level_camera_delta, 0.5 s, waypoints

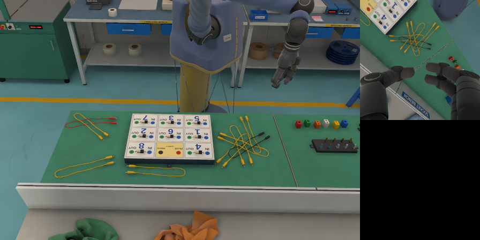R 464 767 1063, 0 100 0, 70 0 71, 22, tips 0 -23 158, 15 21 160, -15 21 160. Base. Camera 1194, 1 68 73, 100 -2 0

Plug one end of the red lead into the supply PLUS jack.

R321467447486514505501t500500500i500501500m500501500 B500500500
